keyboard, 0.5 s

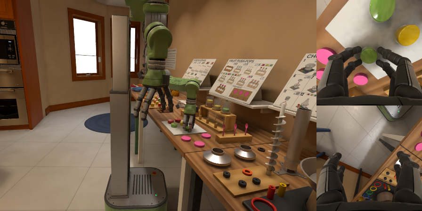R -4 177 621, 0 100 0, 65 0 76, 126, tips 18 -74 147, 18 74 147, -18 74 147, -18 -74 147. L 204 385 1030, 0 100 0, 37 0 93, 36, tips 18 26 146, 18 -26 146, -18 -26 146, -18 26 146. Base. Camera 415, 1 24 97, 100 -5 0

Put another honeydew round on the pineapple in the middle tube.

L> x26 thumb 0 -9 0 index 0 10 0 middle 0 9 1 ring 0 -8 1
